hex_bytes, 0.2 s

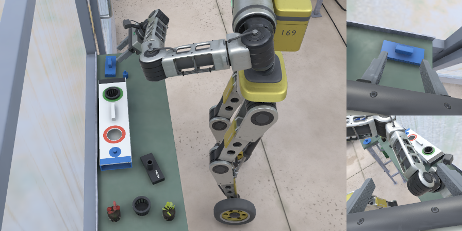R -15 776 1189, -23 48 -84, -96 6 29, 110. L -198 1035 1145, -71 70 -4, -7 0 100, 57. Base. Camera 1971, 0 78 63, 100 0 0

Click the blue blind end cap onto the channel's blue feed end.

8008008008008008000007FD7FC87F8008008007A4800800800
